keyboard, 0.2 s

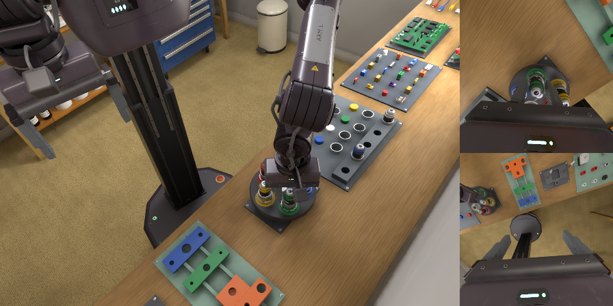R -250 323 336, 0 100 0, -83 0 -55, 110. L 74 643 399, 0 100 1, -100 0 5, 37. Base. Camera 1581, -8 76 64, 99 10 0

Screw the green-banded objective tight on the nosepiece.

L> q23
